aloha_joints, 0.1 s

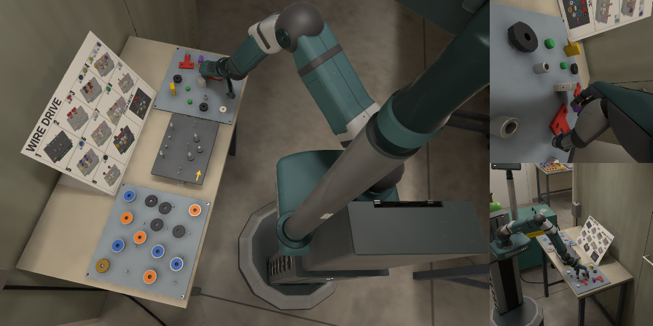R joints -38 56 97 -21 -47, 579 384 886, 52 -16 -84, 28 96 0, 45, tips 15 6 124, 16 88 125, 6 44 74. Torso joints 728. Base. Camera -196 330 1827, 39 -5 -92, -2 -100 5
[-0.660, 0.980, 1.697, -0.369, -0.828, 0.47, 0.015, 0.006, 0.124, 0.016, 0.088, 0.125, 0.006, 0.044, 0.074, 0.728, 0.000, 0.000, 0.000]

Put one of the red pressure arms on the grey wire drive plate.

[-0.659, 1.010, 1.683, -0.388, -0.828, 0.47, 0.015, 0.005, 0.124, 0.016, 0.088, 0.125, 0.006, 0.044, 0.074, 0.728, 0.000, 0.000, 0.000]
